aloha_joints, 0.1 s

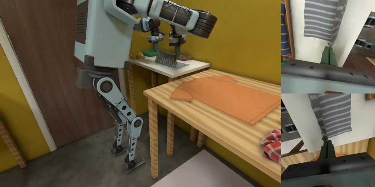R joints 78 41 -75 116 63 -93 -19, 423 -169 898, 10 0 -100, 100 -1 10, 2. L joints 84 25 -82 108 64 -93 -11, 425 71 899, 9 0 -100, -100 1 -9, 2. Torso joints 476. Base. Camera -351 -909 1127, 46 77 -44, 84 -54 -6
[1.462, 0.443, -1.432, 1.878, 1.123, -1.629, -0.192, 0.02, 1.359, 0.722, -1.312, 2.022, 1.100, -1.617, -0.336, 0.02, 0.476, 0.000, 0.000, 0.000]

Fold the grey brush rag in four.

[1.469, 0.419, -1.416, 1.762, 1.162, -1.613, -0.281, 0.02, 1.374, 0.682, -1.304, 1.901, 1.137, -1.611, -0.413, 0.03, 0.476, 0.000, 0.000, 0.000]
